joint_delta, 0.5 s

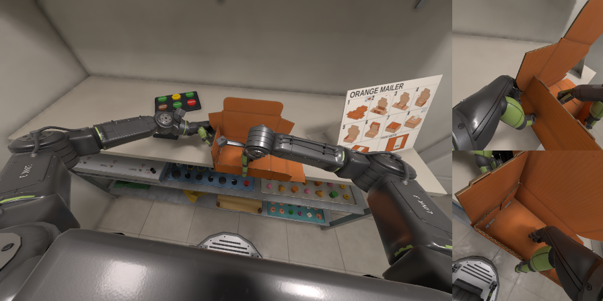R joints 65 24 -82 112 49 -94 83, 394 -22 892, -30 0 -95, 95 1 -30, 74, tips 18 15 128, 19 106 124, 2 102 123, -12 107 121, -28 104 102. L joints 66 51 -89 88 138 -31 -5, 494 101 918, -33 -75 -57, -93 37 6, 30, tips 13 -20 124, 14 -86 125, 6 -44 71, -10 -40 63, -21 -40 56. Torso joints 448. Base. Head 8 54. Camera 93 12 1408, 59 8 -80, 14 -99 0

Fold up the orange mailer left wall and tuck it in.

R488497497471531511477499t499501500i502500500m501501501r500500500l500500500 L549424475362538326622477t503490499i503516499m500500495r500499495l500500497 B500500500
